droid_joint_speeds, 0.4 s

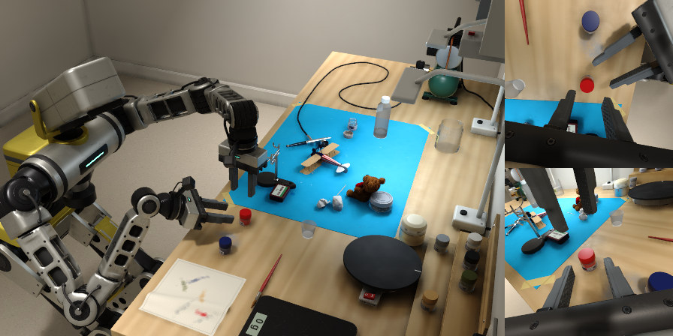R joints 40 13 -35 124 -153 76 17, 482 22 51, 70 61 -37, 66 -75 0, 45. L joints 112 9 -89 56 -74 106 -50, 517 52 117, 0 0 -100, -99 17 0, 40. Torso joints 155. Camera 972 -964 935, -32 76 -56, 92 39 1

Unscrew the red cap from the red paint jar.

[-0.03, -0.15, -0.16, -0.43, -0.18, -0.36, -0.09, 0.59, -0.07, 0.05, 0.00, 0.10, -0.05, -0.05, -0.65, 0.64, 0.001]
